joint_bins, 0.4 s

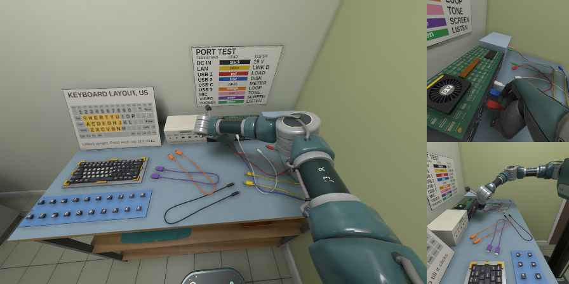R joints 87 16 -108 73 -124 95 -18, 668 -109 44, 42 -2 -91, -4 -100 0, 4, tips 17 32 107, 18 58 109, 7 45 62, -10 43 56, -22 42 51. Torso joints 665. Base. Head -4 45. Camera 134 -8 568, 70 -5 -71, -7 -100 0

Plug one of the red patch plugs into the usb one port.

127 126 133 119 133 127 129 0 128 128 128 128 127 128 128 128 128 128 128 128 128 128 128 128 128 128 128 128 128
